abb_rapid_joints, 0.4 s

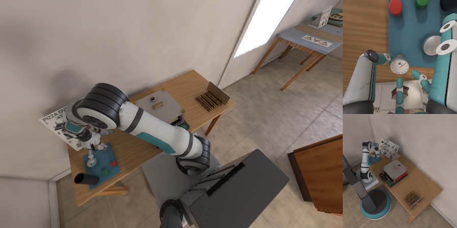R joints -46 44 91 0 44 4, 471 421 87, 0 0 -100, 75 66 0, 60, tips 0 -38 146, 113 -36 129, 22 30 147, -22 31 147, -113 -36 129. Torso joints 710. Base. Camera 3 152 844, 47 -30 -83, -53 -85 0
MoveAbsJ [-45.6,44.4,91.2,0.1,44.2,3.9], vmax, fine, tool0;
g_MoveTo 59.7;
Set_thumb [0.0,-38.0,146.4];
Set_index [113.0,-36.4,128.9];
Set_middle [22.4,30.4,146.5];
Set_ring [-22.3,30.5,146.6];
Set_little [-112.6,-36.4,129.0];
Set_torso [710.2];
Set_base [0.0,0.0,0.0];

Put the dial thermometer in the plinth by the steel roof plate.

MoveAbsJ [-45.6,45.7,91.1,0.1,42.9,3.9], vmax, fine, tool0;
g_MoveTo 43.6;
Set_thumb [0.0,-30.3,146.4];
Set_index [113.2,-36.4,128.7];
Set_middle [17.5,23.9,146.6];
Set_ring [-17.4,24.1,146.7];
Set_little [-112.7,-36.4,128.9];
